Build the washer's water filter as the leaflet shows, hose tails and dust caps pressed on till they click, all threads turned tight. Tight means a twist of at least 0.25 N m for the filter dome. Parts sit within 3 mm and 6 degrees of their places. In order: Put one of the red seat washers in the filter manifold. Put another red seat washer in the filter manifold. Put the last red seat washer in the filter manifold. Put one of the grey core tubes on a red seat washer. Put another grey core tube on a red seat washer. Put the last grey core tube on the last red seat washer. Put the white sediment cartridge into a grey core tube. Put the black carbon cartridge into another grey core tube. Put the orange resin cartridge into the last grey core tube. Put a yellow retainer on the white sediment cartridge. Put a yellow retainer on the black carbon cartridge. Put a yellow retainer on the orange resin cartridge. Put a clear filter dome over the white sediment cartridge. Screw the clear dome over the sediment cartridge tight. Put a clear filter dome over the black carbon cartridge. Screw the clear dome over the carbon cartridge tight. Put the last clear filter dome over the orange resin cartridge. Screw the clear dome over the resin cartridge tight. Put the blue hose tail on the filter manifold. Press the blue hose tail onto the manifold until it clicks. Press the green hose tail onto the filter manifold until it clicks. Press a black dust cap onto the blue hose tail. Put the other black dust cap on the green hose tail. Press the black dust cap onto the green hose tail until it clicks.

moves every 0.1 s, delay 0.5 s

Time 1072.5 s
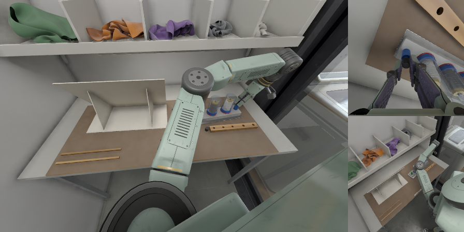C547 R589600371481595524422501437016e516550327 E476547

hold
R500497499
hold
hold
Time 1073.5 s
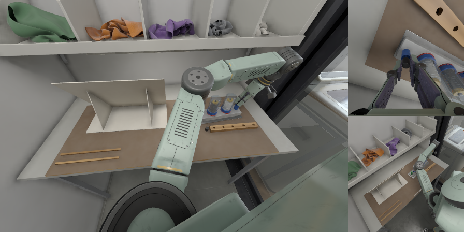C548 R589600370481596523422500437016e516550326 E476547

hold
hold
R500491500
R501483499
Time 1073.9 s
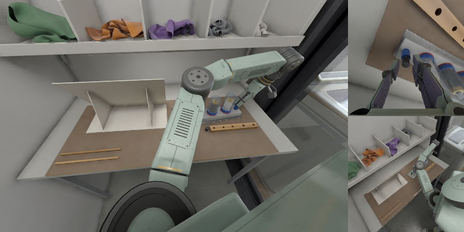C548 R589599370481596523422500437030e516549326 E476547

R510482495
R520488489
R527502484
R528515481
R520518486
R511513492
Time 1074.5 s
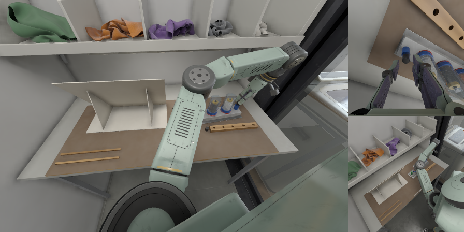C548 R590595370482596523422500437030e516548326 E476547

R505507496
hold
hold
R500500500
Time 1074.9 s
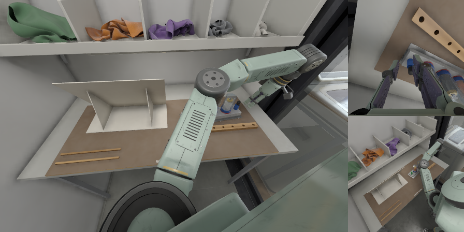C548 R601597363481596523422500437030e525549322 E476547

hold
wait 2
R500500501500501500500 B497499503
R501500501 B494497505
R502500501500502500500 B492495508
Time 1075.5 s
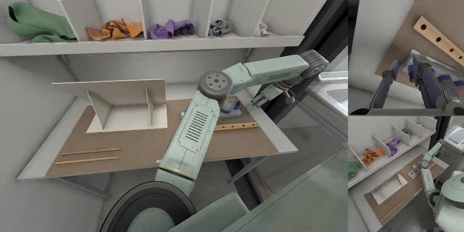C548 R603599361481596523422500437030e528550322 E476547

R503500500 B490494510
R503501502500502500500 B489493511
R503500501500502500500 B488493511
R503500501500502500500 B488493511
R502500501500502500500 B488494511
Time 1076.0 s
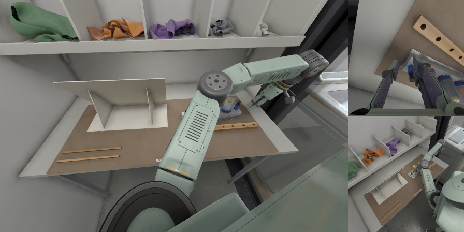C548 R603599362482596523422500438030e528550322 E476547

R502500501500502500500 B490495510
R502500501500502500500 B492496508
R501500501 B495497505
hold
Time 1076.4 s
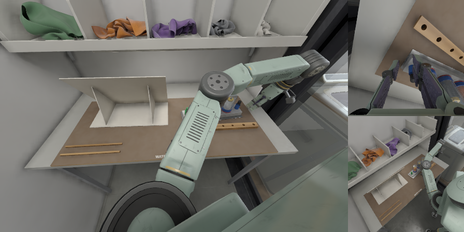C548 R604599362482596523420500440030e529551322 E476547

hold
R500500500
hold
hold
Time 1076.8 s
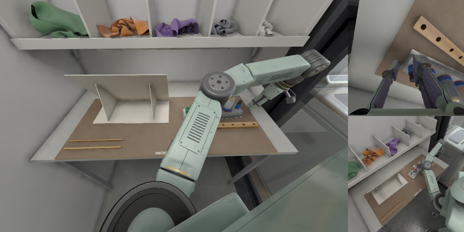C548 R605599363483596524418500443030e529551322 E476547

hold
Re501511503
Re501520505
Re502523505
Re502521503
Re506521502
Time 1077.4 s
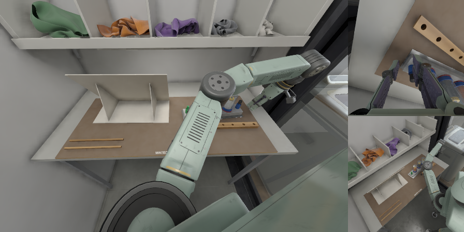C548 R605599363483596524418500443030e530551321 E476547

Re505517501
hold
hold
hold
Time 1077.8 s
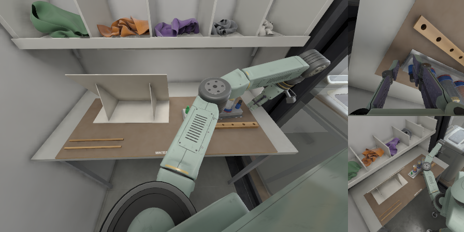C548 R605599363483596524418500443030e530557323 E476547

R498499499500497500500
R495499498500493500500e497495500
R492498496500488500500e496491500
R490496494500484500500e496489500
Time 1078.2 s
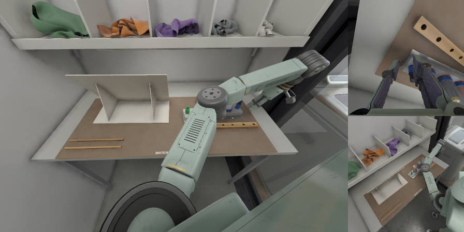C548 R605600363483596524418500443030e531564323 E476547

R489496493500482500500e495486500
R488497493500481500500e494484500
R488497494500481500500e494483499
R488496493500481500500e493481498
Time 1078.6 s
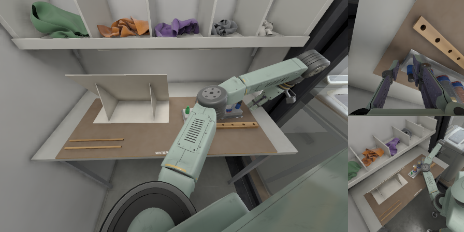C548 R604599362482596523421500439030e531563323 E476547

R488496493499481500500e493480497
R488496493499481500500e494484498
R488497494500481500500e494490500
R488497493500481500500e492496502
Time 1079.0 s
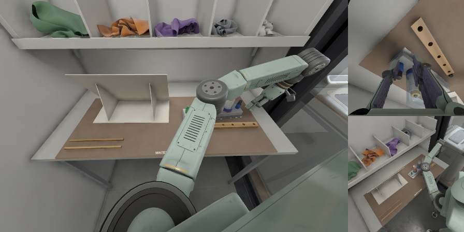C548 R599598359477595518439500421030e529557324 E476547

R488497493500481500500e491497502
R488497493499481500500
R488497494499481500500
R488497494500481500500
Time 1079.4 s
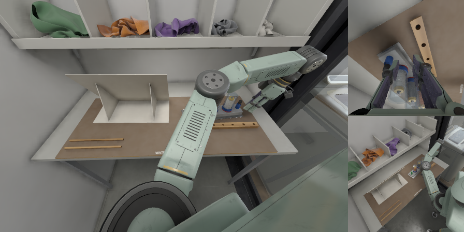C548 R594596357473596511464500407030e526550323 E476547

R488498494500481500500
R488498494500481500500
R488498494500481500500
R488498494500481500500
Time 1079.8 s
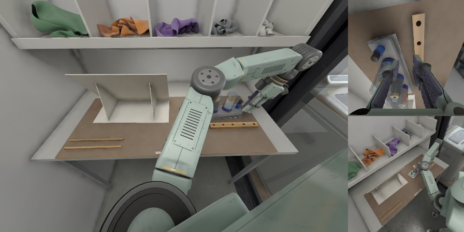C548 R589595354471596503492500400030e522548324 E476547

R489498494499481500500
R489498494499481500500
R488499494500481501500
R488499495500481500500
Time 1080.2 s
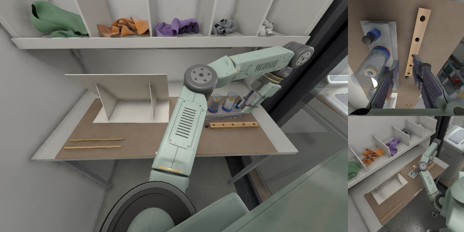C548 R584594351471596495520500402030e517547325 E476547

R489499495499482500500
R488499495499481500500
R488499495500481500500
R488500495500481500500
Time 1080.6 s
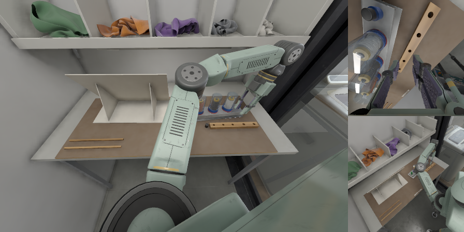C548 R579593348474596486547500412030e510547327 E476547

R489500495500482500500
R489500496500481500500
R488500496499481500500
R489500497499482500500
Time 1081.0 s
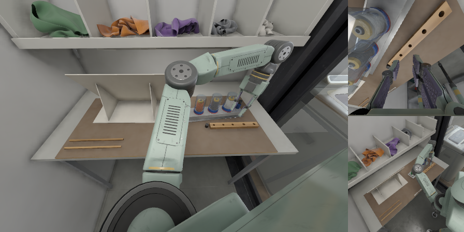C548 R574593346479596479570500428030e503546328 E476547

R493500498500489500500
hold
hold
hold
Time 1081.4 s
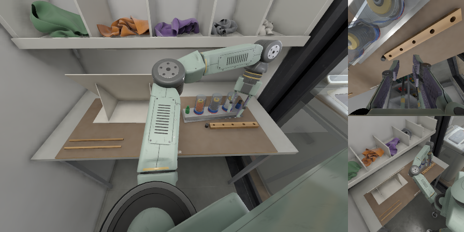C548 R569593344485596475587500451030e493544328 E476547

R495501499500492500500
R489501498500484500500
R487501497500481500500
R488502497500482500500
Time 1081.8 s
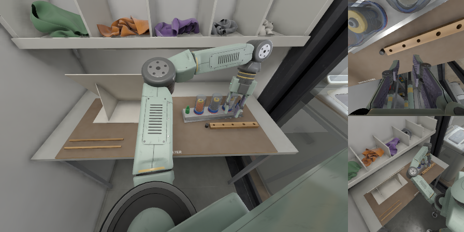C548 R566593343490596473594500466030e488543328 E476547

R488502497499481500500
R488502498499481500500
R488503498500481500500e477500495
R488503497500481500500e475509498
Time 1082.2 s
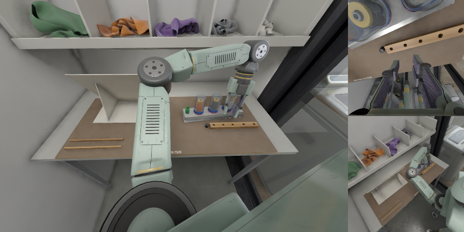C548 R563593343493596472597500478030e484543327 E476547

R488504498500482500500e476509497
R488505498500481500500e477504494
R488505498500481500500e477509495
R489504498500482500500e476511495
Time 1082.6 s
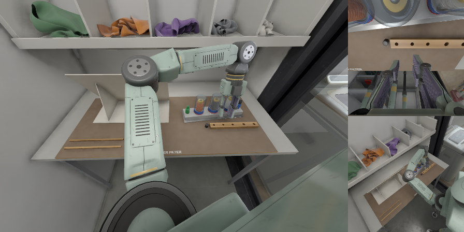C548 R558594341501596470600500505030e474541325 E476547

R489505498500482500500e478505493
R489506498500481500500e479498490
R488506499500481500500
R487506500500481500500
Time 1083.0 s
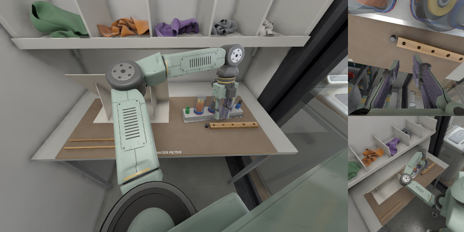C548 R553596340510596473594500534030e464543323 E476547

R487505500500482500500
R486505501500481500500e479505489
R485505502500481499500e478513491
R484506503500481499500e480508489
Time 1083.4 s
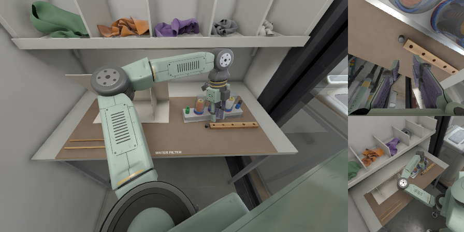C548 R548598340517596477581500558030e454546320 E476547

R484505504500481500500
R485506504500482500500
R486508504500482500500
R487510504500481500500
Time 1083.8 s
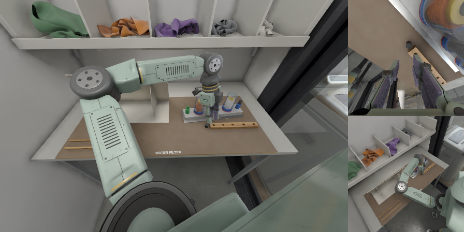C548 R542600340523596483562500579030e445545315 E476547

R490513503500481500500
R493516502499482500500
R497519500499483500500
R500520499500485500500
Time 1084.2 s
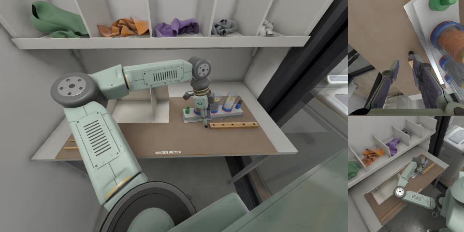C548 R536603341528596490537499593030e437546309 E476547

R502516499500489500500
R502511499500493500500e500502501
R501506499
hold
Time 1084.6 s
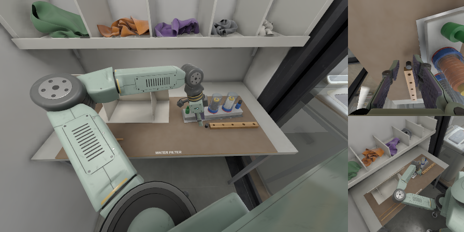C548 R531608343529596498509500600030e432543304 E476547

R500500500
hold
hold
hold
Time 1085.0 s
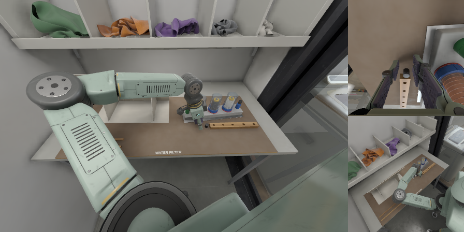C548 R532615342529596502492500600030e433542304 E476547

R507500501
R514501502
R517501502
R517500502
R516499502
R514500501500500500479
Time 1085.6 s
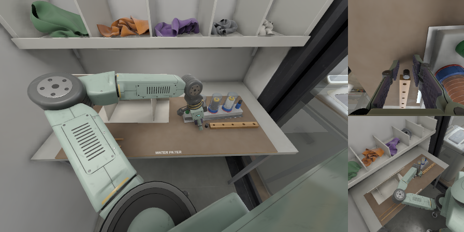C548 R532616342529596503492500600030e432543304 E476547

R507500500
R502500500
hold
hold
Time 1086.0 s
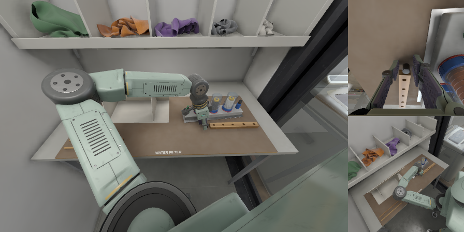C548 R538616343529596503492500600030e438542308 E476547

hold
R499491496499502500500
R497482495499504500500
R493477492500510500500
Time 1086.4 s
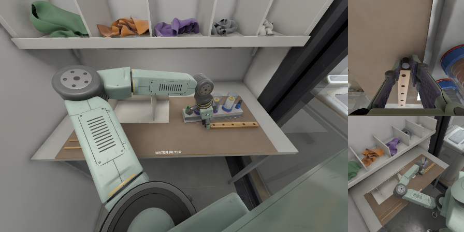C548 R542616344529596503491500600019e441542310 E476547

R488478493500515500500
R486483493500518500500
R486487493500519500500
R488490493500519500500
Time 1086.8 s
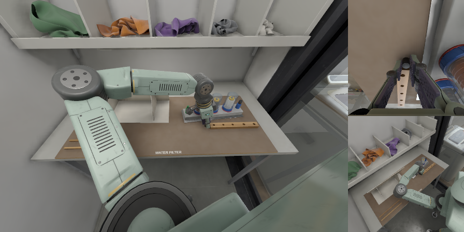C548 R542615344529596503492500600017e441541310 E476547

R489491495500519500500
R491492497500520500500
R492493498500519500500e500513506
R494495500500519500500
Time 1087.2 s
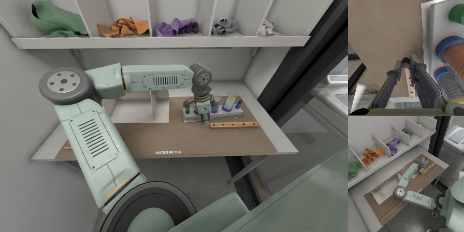C548 R537606340529596497512499599017e436542307 E476547

R495496503500519501500
R496497504499519501500
R497497504499519500500
R498497505500519500500
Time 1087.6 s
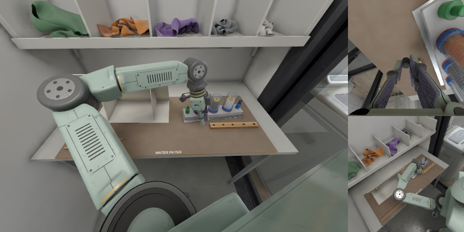C548 R532602338528596489540499592016e434546306 E476547

R498497506500519500500
R497498506500519501500
R496498505500519501500
R495497504500518500500
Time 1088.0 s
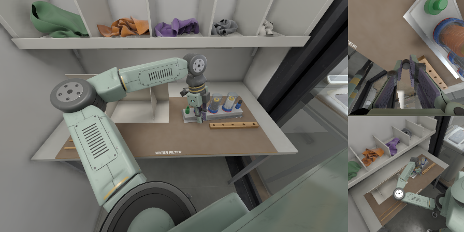C548 R530600339523596482564500577016e436550310 E476547

R495496504500519500500
R494497503500519500500
R494497503500519500500
R493497503500519500500e507492502
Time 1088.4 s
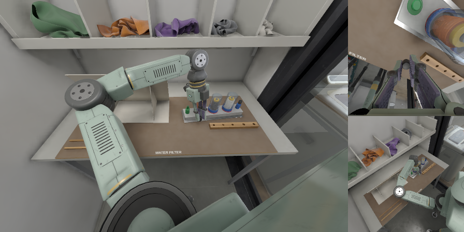C548 R529599341517595475583500555016e440552314 E476547

R493497504500518500500e506488500
R493497504501518500500
R494498504501518500500e507493502
R497499503500511500500e505492500
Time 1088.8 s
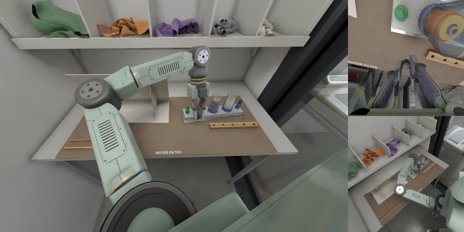C548 R527597343509595471595500530016e443554317 E476547

hold
hold
hold
R497499502500508500500
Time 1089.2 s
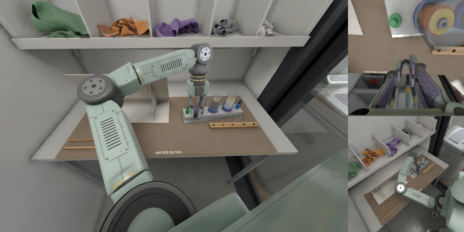C548 R524596345501596470600500502016e446551318 E476547

R495498505500516500500
R494498507500519500500e507491501
R494499507500519501500e507487499
R494499506501519501500e506493501
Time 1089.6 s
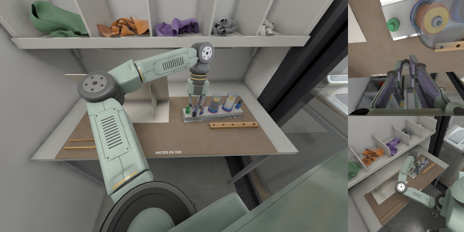C548 R523595345498596470600500492016e447549318 E476547

R495499507500519500500e504502503
R494499507500519500500e504497501
R494499507500519500500e505488498
R494499507500519500500e504489498
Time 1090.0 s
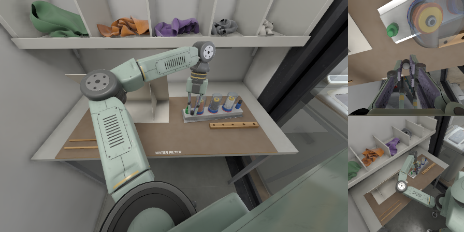C548 R521595347491595471596500470016e449548318 E476547

R494499508500519500500
R494500508500519500500
R494500508501519500500
R494499508501519500500
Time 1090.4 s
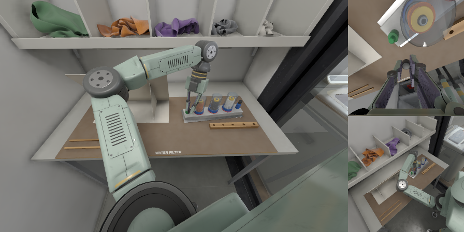C548 R518595350484595475583500445016e451546319 E476547

R494499508500519500500
R494500508500519500500e500496498
R494500508500519500500e500488494
R494499508500519500500e500489495
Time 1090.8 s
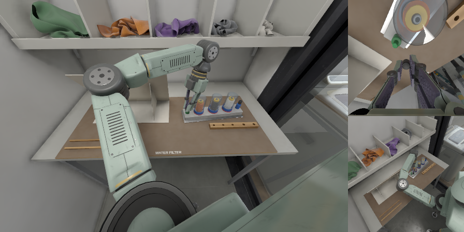C548 R516594354477595481565500424016e453544319 E476547

R494499508500519500500
R493500509500519500500
R493500508500518500500
R494500507500517500500
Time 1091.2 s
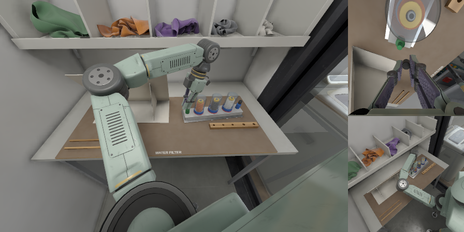C548 R513594357473596488540500408016e452544318 E476547

R496500507500515500500
R497500505500511500500
R498500503501507500500
R499500501
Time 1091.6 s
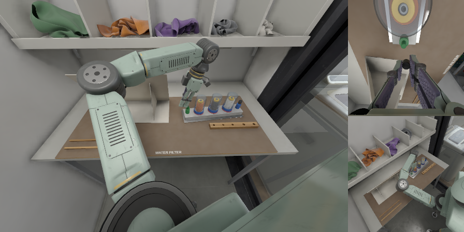C548 R510594361471596496513500401016e451542317 E476547

R500500501500501500500
hold
hold
hold
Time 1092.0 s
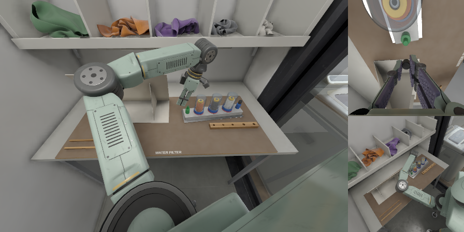C548 R508594363471596502493500400016e449542316 E476547

R507500499
R515501499
R522502498
R524503498
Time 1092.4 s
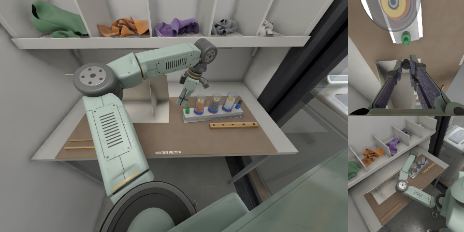C548 R508594364471596503491500400016e449542316 E476547

R517505499
R508507500
R502508500
R501508500
